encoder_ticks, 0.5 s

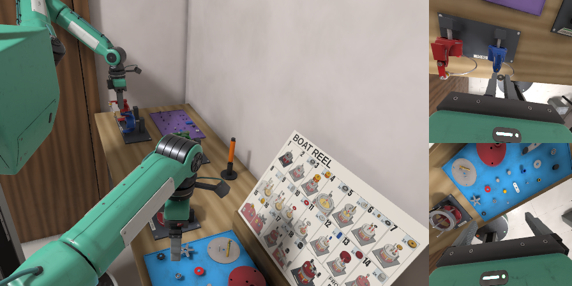R joints 69 54 -69 115 -100 98 -121, 517 -256 999, 0 0 -100, 0 -100 0, 110. L joints 52 121 -83 133 93 -53 31, 241 518 955, 5 -12 -99, 36 -93 13, 16. Torso joints 681. Base. Camera 530 -764 1536, 9 86 -50, 100 -6 8
2835,2657,1258,3360,915,3167,670,110,2634,3429,1104,3566,3110,1442,2404,16,681,0,0,2048

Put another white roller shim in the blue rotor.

2835,2657,1258,3359,915,3167,670,110,2639,3464,1025,3559,3157,1512,2306,0,681,0,0,2048
